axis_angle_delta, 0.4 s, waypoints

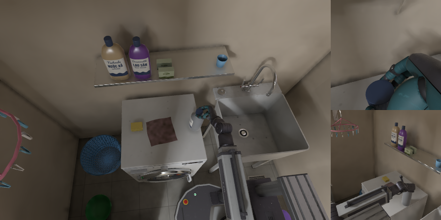R 90 -662 228, 61 -37 -70, -52 -86 0, 40, tips 25 17 121, 26 73 123, 5 70 122, -7 29 65, -17 31 57. Camera 350 -155 1243, -3 -48 -88, -99 10 -2

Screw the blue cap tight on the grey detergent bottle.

position: 0.0 0.0 0.5; rotation: -0.33 0.07 -0.94 0.2; gripper: 5.8; thumb: -0.6 -0.9 0.1; index: -0.1 1.0 0.0; middle: 0.1 1.6 0.0; ring: -0.1 -0.1 0.5; little: -0.1 0.0 0.5
